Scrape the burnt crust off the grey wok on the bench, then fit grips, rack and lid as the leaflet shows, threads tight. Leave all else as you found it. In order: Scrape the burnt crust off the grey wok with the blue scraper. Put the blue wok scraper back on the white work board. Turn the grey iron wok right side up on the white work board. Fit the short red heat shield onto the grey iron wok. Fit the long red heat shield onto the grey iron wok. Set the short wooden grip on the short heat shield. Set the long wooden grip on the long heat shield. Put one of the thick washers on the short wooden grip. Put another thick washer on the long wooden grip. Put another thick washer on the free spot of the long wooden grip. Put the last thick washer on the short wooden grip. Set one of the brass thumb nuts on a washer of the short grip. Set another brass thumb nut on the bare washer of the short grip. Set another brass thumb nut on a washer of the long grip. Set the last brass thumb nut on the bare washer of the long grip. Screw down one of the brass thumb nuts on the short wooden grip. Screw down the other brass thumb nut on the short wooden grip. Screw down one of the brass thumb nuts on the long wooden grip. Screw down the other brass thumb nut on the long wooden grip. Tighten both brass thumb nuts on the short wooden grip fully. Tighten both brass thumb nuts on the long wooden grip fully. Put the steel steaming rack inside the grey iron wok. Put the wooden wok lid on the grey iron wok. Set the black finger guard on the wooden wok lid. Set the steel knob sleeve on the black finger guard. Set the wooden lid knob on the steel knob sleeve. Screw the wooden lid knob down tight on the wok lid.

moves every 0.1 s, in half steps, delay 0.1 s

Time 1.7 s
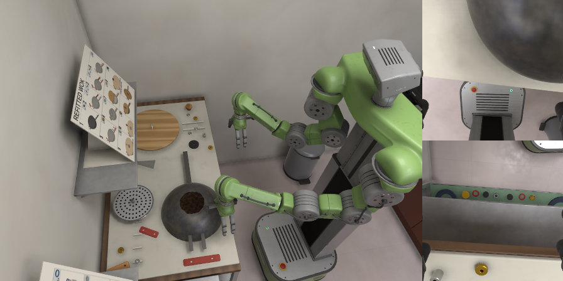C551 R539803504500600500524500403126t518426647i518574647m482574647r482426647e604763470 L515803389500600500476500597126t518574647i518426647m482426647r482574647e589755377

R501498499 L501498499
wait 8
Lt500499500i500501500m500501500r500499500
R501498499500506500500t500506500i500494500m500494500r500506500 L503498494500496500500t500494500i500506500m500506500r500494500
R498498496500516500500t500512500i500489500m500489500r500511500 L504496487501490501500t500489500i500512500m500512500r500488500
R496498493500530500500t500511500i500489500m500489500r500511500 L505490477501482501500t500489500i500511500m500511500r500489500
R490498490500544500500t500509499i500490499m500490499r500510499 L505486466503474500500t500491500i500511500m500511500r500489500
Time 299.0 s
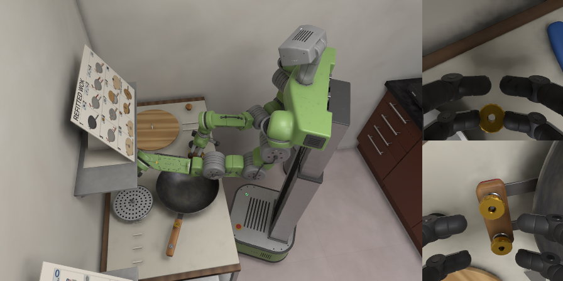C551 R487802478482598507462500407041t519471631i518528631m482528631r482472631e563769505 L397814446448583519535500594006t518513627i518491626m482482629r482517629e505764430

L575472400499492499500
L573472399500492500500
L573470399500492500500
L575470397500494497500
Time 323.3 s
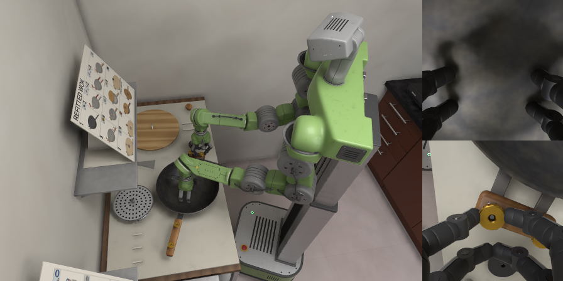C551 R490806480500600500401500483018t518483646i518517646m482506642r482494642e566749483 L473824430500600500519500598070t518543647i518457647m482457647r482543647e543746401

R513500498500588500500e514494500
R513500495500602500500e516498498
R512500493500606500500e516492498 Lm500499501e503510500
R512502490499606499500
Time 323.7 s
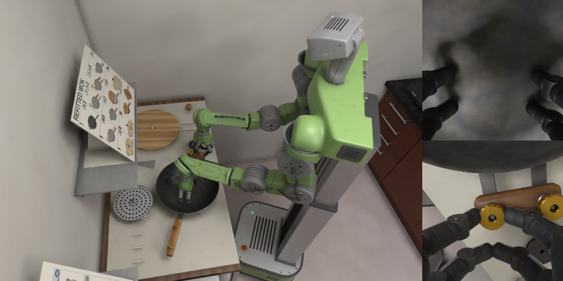C551 R494806480500600500415500552018t518483646i518517646m482506642r482494642e570747483 L473824430500600500519500598070t518543647i518457647m482457646r482543647e543747401

R509502487499606499500
R508502486500608500500 Li500499500
R504500484500608500500
R501500484499598499500t500507497i500490496m500496498r500504498
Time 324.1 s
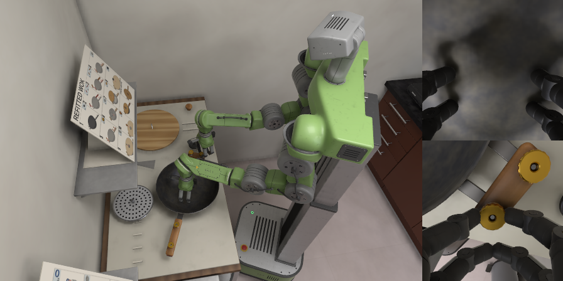C551 R495806478499600500465500594018t518484646i518517646m482506642r482494642e572744483 L473824430500600500519500598070t518543647i518457646m482457646r482543647e543747401

R500500486499582499500t500499500i500499500m500499500r500501500
R498502490500556500500i500501500m500501500r500499500
R498502496500526500500t500498500i500501500m500502500r500498500
R499502501500494500500t500498500i500501500m500502500r500498500
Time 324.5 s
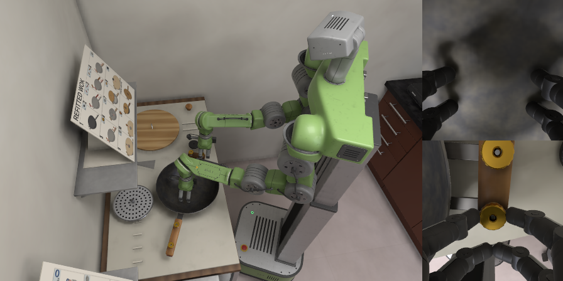C551 R496806475500600500515500599022t518482646i518520647m482507643r482492643e572741482 L473824430500600500519500598070t518543647i518457646m482457646r482543647e543747401

R500500506500462500500t500497500i500502500m500503500r500497500
R499500510500434500500t500496500i500504500m500509502r500491502e500514503
R496500513500412500500t500498500m500511503r500490503e497518503 Le503504500
R492500514500398500500t500499500i500501500m500510503r500491503e494520503 Le503500500
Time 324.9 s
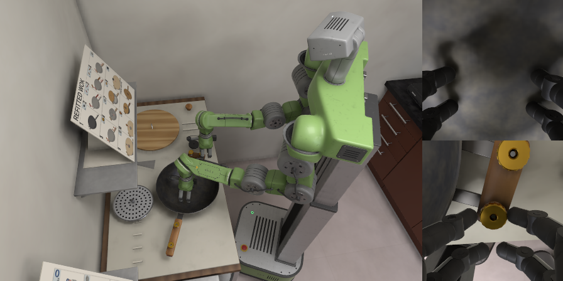C551 R496806477500600500475500597029t518478647i518523647m482515645r482485644e572744483 L473824430500600500519500598070t518543647i518457646m482457646r482543647e543747401

R489500514500394500500m500507502r500494502
R489504514500394500500r500496501 Lr500504501
R486500512501394501500
R485500508501392501500 Li500499501
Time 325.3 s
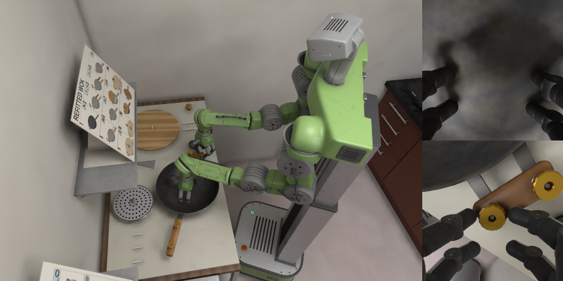C551 R494806480500600499421500561029t518478647i518523647m482521646r482479646e571746483 L473824430500600500519500598070t518543647i518457646m482457646r482543646e543746401

R483500503500392500500m500501500
R484500502500402500500t500505500i500494500m500495500r500505500
R486502500500418500500t500510500i500489500m500495500r500510500
R489500500501444501500t500505500i500494500m500495500r500504500
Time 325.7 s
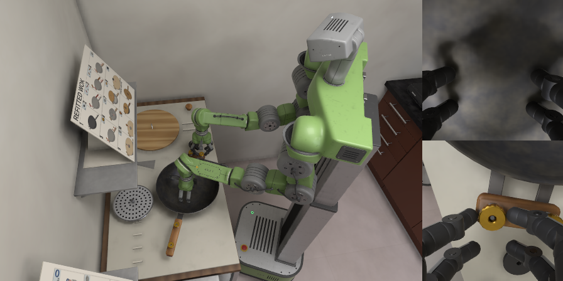C551 R491806480500600499400500494023t518481647i518520647m482520647r482481646e568748483 L473824430500600500519500598070t518543647i518457647m482457646r482543646e543746401

R494502500500474500500t500499500i500499499m500495500r500505500
Rm500495500
R499502499501500499500t500506498i500493498m500497499r500503499
Rt500511497i500485496m500491496r500510496
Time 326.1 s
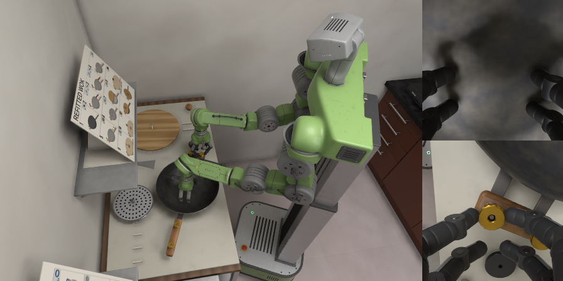C551 R490806480500600499403500477022t518481647i518519647m482514647r482487646e567749483 L473824430500600500519500598070t518543647i518457647m482457646r482543646e543746401

R499500499500500500500t500516495i500478492m500485493r500516493 Lm500498501r500505502
Rt500516494i500477491m500486493r500515493
R500502500500504500500r500510495
R501502501500524500500
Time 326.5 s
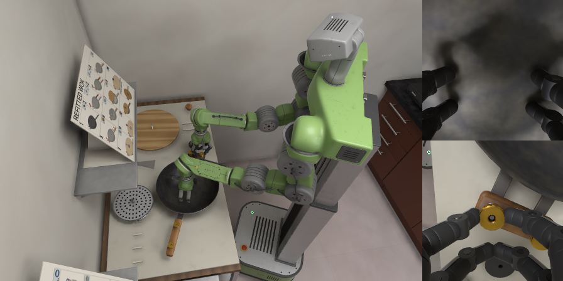C551 R490806480500600500403500477018t518483647i518517647m482506643r482495643e567749483 L473824430500600500519500598071t518543647i518457647m482457647r482543647e543746401

R507502501500550500500m500491496 Lr500505501
R513502501500578500500e513496501
R514502500500596500500e514496500
R513502495499606499500e514492500 Lr500505501e503514500
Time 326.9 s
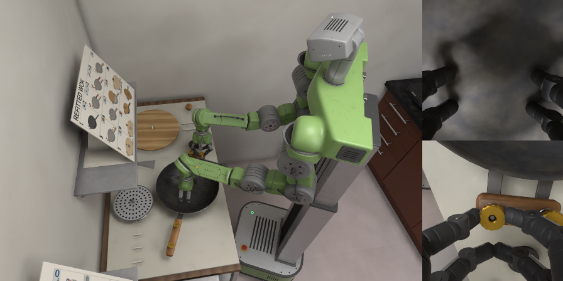C551 R492806480499600500401499517018t518483647i518517647m482506643r482495643e568748483 L473824430500600500519500598070t518543647i518457647m482457647r482543647e543746401

R512502493499608499500e513490498 Li500499500
R512502490500608497500
R509502487501606499500
R508502486500606500500
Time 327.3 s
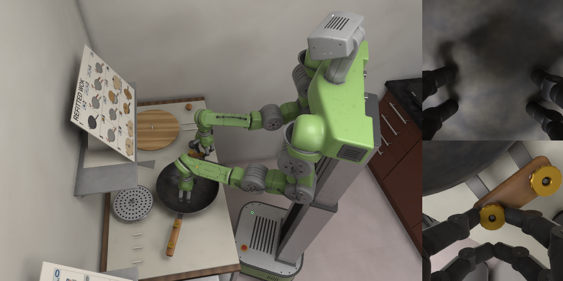C551 R495806478500600500448500585018t518483647i518517647m482506643r482495643e571745483 L473824430500600500519500598070t518543647i518457647m482457647r482543647e543746401

R505502486500604500500t500511496i500483494m500493497r500507497
R501502487499592499500t500504499i500494498m500498499r500502499 Lr500505501
R500502489499572499500t500499500i500501500m500501500r500499500
R498502493500540500500t500499500i500501500m500501500r500499500
